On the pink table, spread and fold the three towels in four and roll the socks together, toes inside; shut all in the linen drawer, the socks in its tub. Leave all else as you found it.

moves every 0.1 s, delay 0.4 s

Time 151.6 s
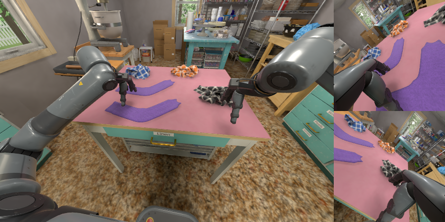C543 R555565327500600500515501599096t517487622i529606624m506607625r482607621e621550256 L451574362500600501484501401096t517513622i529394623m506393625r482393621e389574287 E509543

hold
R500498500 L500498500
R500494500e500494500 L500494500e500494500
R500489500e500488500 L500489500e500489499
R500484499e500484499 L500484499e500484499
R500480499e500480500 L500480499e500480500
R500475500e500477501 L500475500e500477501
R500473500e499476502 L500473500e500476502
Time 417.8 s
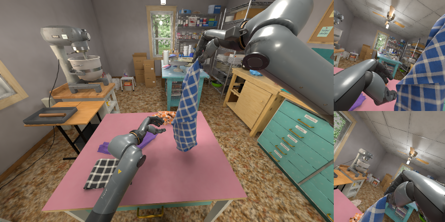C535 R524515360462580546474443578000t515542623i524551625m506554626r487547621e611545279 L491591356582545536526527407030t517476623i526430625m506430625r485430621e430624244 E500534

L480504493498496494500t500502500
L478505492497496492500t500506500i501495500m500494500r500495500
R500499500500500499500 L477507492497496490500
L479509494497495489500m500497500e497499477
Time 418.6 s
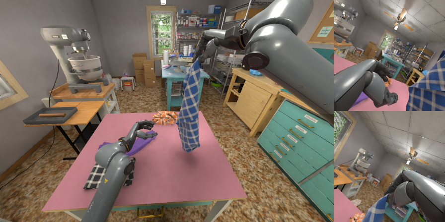C535 R524515360463581546474443578000t515542623i524551625m506554626r487547621e611544280 L477594351586531541538516409044t517483623i526423625m506423625r485423621e428625231 E500534

L495510497497496492500e501498489
R500500500 L497508498498497494500e501498492
L498506499499498496500e501499495
L499503500499499498500e501500498
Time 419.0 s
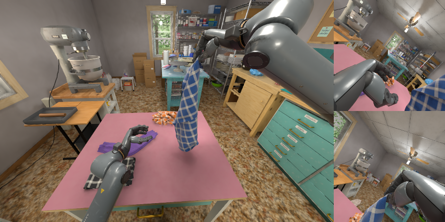C535 R524515360463581546474444578000t515542623i524551625m506554626r487547621e611544280 L472599349586520547547504412045t517484623i526423625m506423625r485422621e428624223 E500534

Le501500500
hold
hold
hold
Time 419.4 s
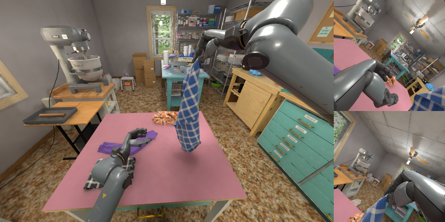C535 R524515360463581546474444578000t515542623i524551625m506554626r487547621e611544279 L471601349585515550550499414045t517484623i526423625m506423625r485422621e428624220 E500534

hold
hold
hold
hold
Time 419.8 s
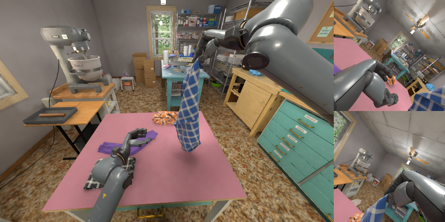C535 R524515360463581546474444578000t515542623i524551625m506554626r487547621e611544279 L471601349585515550550499414045t517484623i526423625m506423625r485422621e428624220 E500534

hold
hold
hold
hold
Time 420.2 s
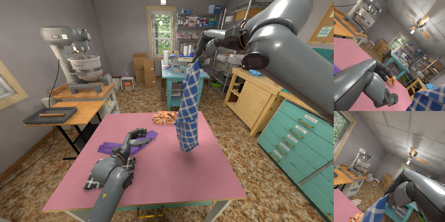C535 R524515360463581546474444578000t515542623i524551625m506554626r487547621e611544279 L471601349585515550550499414045t517484623i526423625m506423625r485422621e428624220 E500534

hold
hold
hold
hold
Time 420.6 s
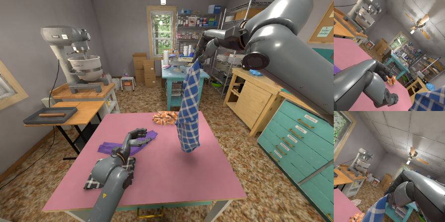C535 R524515360463581546474444578000t515542623i524551625m506554626r487547621e611544279 L471601349585515550550499414045t517484623i526423625m506423625r485422621e428624220 E500534

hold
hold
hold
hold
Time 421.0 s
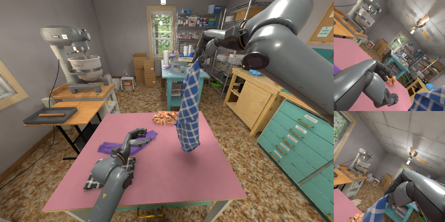C535 R524515360463581546474444578000t515542623i524551625m506554626r487547621e611544279 L471601349585515550550499414045t517484623i526423625m506423625r485422621e428624220 E500534

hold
R500500499500497500500
R500499498500495500500
R500499496500492500500
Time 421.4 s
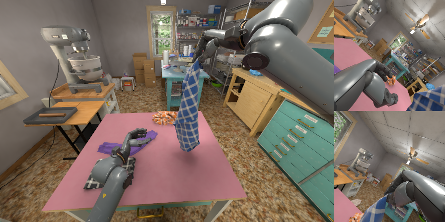C535 R524515360463581546474444578000t515542623i524551625m506554626r487547621e611544279 L471601349585515550550499414045t517484623i526423625m506423625r485422621e428624220 E500534

R500500495500489500500
R499500495500487500500
R499499495499486500500
R499499495499486500500
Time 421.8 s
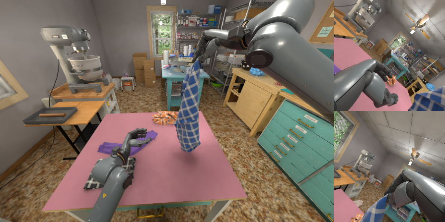C535 R524515359460581543468443576000t514542623i524551625m506554626r487547621e612545279 L471601349585515550550499414045t517484623i526423625m506423625r485422621e428624220 E500534

R499499495500486500500
R499499495500486500500
R499500495500485500500
R499499495500485500500
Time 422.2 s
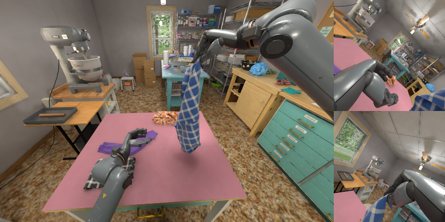C535 R524514356452581534454444568000t514542623i524551625m506554626r487547621e612547278 L471601349585515550550499414045t517484623i526423625m506423625r485422621e428624220 E500534

R499499495499486500500
R498499495499486500500
R498499495500485500500 L500500499
R498500495500485500500
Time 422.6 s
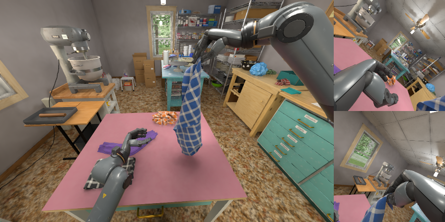C535 R523514354445581523440443556000t514542623i524550625m506554626r487547621e610550282 L471601349585515550550499414045t517484623i526423625m506423625r485422621e428624220 E500534

R499499495500486500500
R499499495500486500500
R498500495499486500500
R498499495499486499500
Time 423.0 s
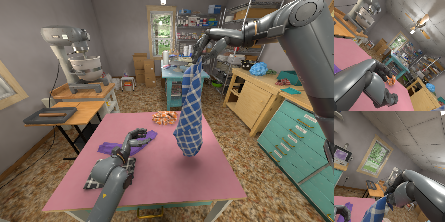C535 R522514351441580510429443541000t514542623i524550625m506554626r487547621e605553287 L471601349585515550550499414045t517484623i526423625m506423625r485422621e428624220 E500534

R498499495500486499500
R498499495500485500500
R498499496500485500500
R498499496500486500500
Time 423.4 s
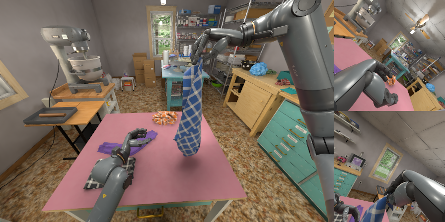C535 R522513349441581497421444526000t514542623i524550625m506554626r487547621e600553292 L471601349585515550550499414045t517484623i526423625m506423625r485422621e428624220 E500534

R498499495500486500500
R498499494500486500500
R497499494500486500500
R497499495499486500500
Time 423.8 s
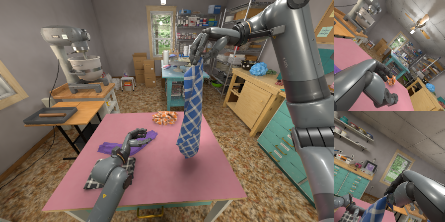C535 R521513346443581484418443507000t514542623i524550625m506554626r487547621e593552298 L471601349585515550550499414045t517484623i526423625m506423625r485422621e428624220 E500534

R497499495499486500500e485490508
R498499495500487499500
R498499495500489499500
R498499496500491500500
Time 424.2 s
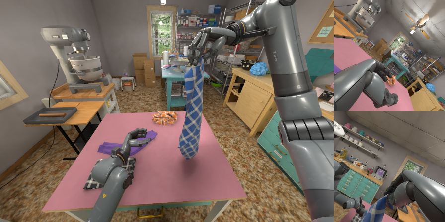C535 R520513343447580472418443490000t514542623i524550625m506554626r487547621e586549302 L471601349585515550550499414045t517484623i526423625m506423625r485422621e428624220 E500534

R499500497500494500500
hold
hold
hold
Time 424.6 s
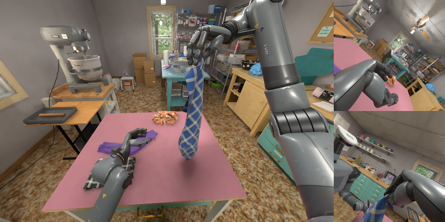C535 R520512341453581464421444476000t514542623i524550625m506554626r487547621e580545304 L471601349585515550550499414045t517484623i526423625m506423625r485422621e428624220 E500534

R500499500
hold
hold
hold
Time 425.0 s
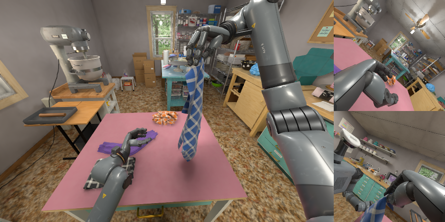C535 R520512341454581463421444474000t514542623i524550625m506554626r487547621e580545305 L471601349585515550550499414045t517484623i526423625m506423625r485422621e428624220 E500534

hold
hold
hold
hold
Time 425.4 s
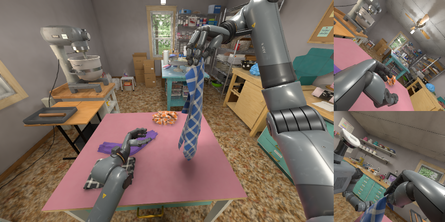C535 R520512341454581463421444475000t514542623i524550625m506554626r487547621e580545305 L471601349585515550550499414045t517484623i526423625m506423625r485422621e428624220 E500534

hold
hold
hold
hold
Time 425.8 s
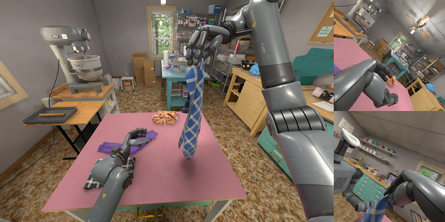C535 R520512341454581463421444475000t514542623i524550625m506554626r487547621e580545305 L471601349585515550550499414045t517484623i526423625m506423625r485422621e428624220 E500534

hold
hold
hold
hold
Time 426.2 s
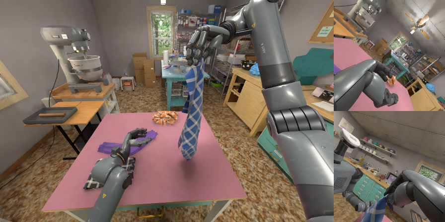C535 R520512341454581463421444475000t514542623i524550625m506554626r487547621e580545305 L471601349585515550550499414045t517484623i526423625m506423625r485422621e428624220 E500534

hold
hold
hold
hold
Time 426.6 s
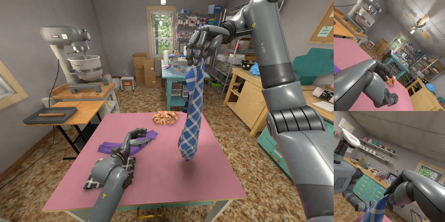C535 R520512341454581463421444475000t514542623i524550625m506554626r487547621e580545305 L471601349585515550550499414045t517484623i526423625m506423625r485422621e428624220 E500534

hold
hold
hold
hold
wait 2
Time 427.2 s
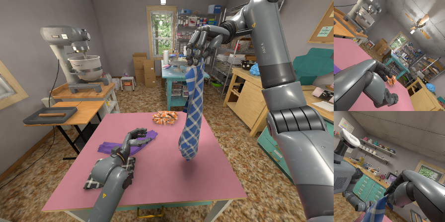C535 R520512341454581463421444475000t514542623i524550625m506554626r487547621e580545305 L471601349585515550550499414045t517484623i526423625m506423625r485422621e428624220 E500534

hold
R500500500500501500500 L502500501
R501500502500503500500 L504501501500501499500
R502500503500505500500 L506502502500502499500
R501500504501507501500 L508503502500502500500r500501500
